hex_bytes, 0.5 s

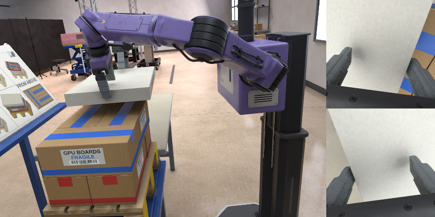R -198 183 1163, 0 93 -36, -1 -36 -93, 94. L -203 184 839, 1 93 36, -1 36 -93, 94. Base. Camera 565, -3 32 95, 100 9 0

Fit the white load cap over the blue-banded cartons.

800800800800800800000800802804800800800000ADE7FE7F1
